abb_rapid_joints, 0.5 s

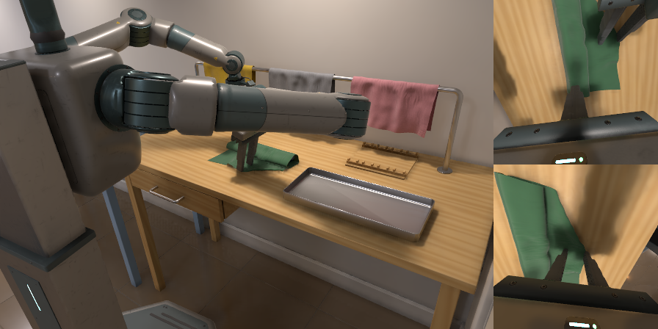R joints 71 49 -87 121 75 -71 -6, 510 -170 816, 5 25 -97, -98 21 0, 40. L joints 102 -2 -121 74 -68 64 -34, 640 -80 871, 0 0 -100, -98 20 0, 0. Torso joints 681. Base. Camera -428 -751 1419, 75 46 -48, 48 -87 -8
T_ROB_R: MoveAbsJ [71.1,49.4,-87.4,121.2,74.7,-71.4,-6.3], vmax, fine, tool0;
T_ROB_R: g_MoveTo 40.2;
T_ROB_L: MoveAbsJ [102.1,-2.1,-121.3,74.2,-67.7,63.8,-34.1], vmax, fine, tool0;
T_ROB_L: g_MoveTo 0.0;
Set_torso [681.2];
Set_base [0.0,0.0,0.0];

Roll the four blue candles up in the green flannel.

T_ROB_R: MoveAbsJ [71.2,49.9,-87.1,124.6,74.1,-72.4,-3.4], vmax, fine, tool0;
T_ROB_R: g_MoveTo 40.3;
Set_base [0.1,0.0,0.0];
